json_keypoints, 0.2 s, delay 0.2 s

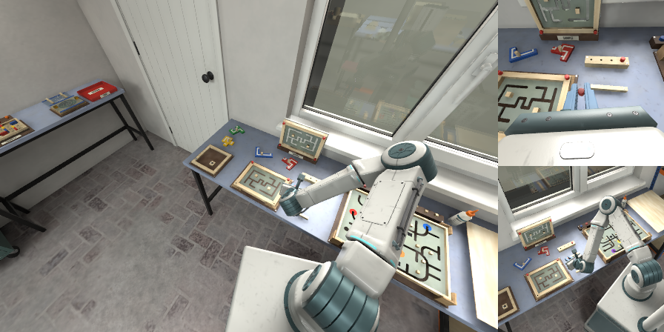R 515 58 86, 79 -13 -60, -17 -99 -1, 12. Base. Camera -2 166 827, 62 14 -77, 22 -98 0
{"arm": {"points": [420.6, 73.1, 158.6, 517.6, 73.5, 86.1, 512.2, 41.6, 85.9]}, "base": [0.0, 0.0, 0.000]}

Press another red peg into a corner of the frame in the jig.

{"arm": {"points": [364.6, 145.2, 151.9, 460.6, 139.5, 79.4, 457.2, 119.5, 79.3]}}
